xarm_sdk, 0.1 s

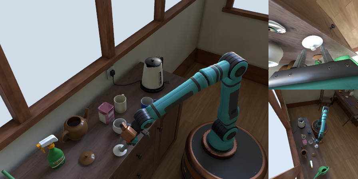R 477 653 47, 37 43 -82, -76 65 0, 48. Camera -30 1231 1125, 44 -61 -66, -82 -57 -1
arm.set_servo_cartesian([476.9, 652.5, 47.3, -179.8, 35.0, -130.3])
arm.set_gripper_position(373)

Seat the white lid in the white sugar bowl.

arm.set_servo_cartesian([480.8, 657.9, 37.5, -179.8, 35.1, -130.3])
